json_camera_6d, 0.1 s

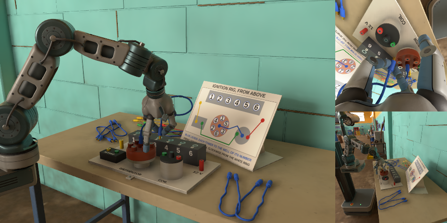R -24 65 1140, 8 76 64, -88 -25 41, 9, tips 0 -14 156, 98 0 155, 0 14 157, -97 0 156. Base. Camera 529, -2 -96 -27
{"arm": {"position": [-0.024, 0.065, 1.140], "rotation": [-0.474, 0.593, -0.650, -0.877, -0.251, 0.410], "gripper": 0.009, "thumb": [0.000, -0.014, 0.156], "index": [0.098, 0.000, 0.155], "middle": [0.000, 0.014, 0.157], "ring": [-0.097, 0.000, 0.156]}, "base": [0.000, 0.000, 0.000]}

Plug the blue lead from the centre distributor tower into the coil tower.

{"arm": {"position": [0.008, 0.081, 1.119], "rotation": [-0.315, 0.719, -0.619, -0.944, -0.166, 0.287], "gripper": 0.000, "thumb": [0.000, 0.003, 0.146], "index": [0.098, 0.000, 0.155], "middle": [0.000, -0.014, 0.139], "ring": [-0.098, 0.000, 0.155]}, "base": [0.000, 0.000, 0.000]}
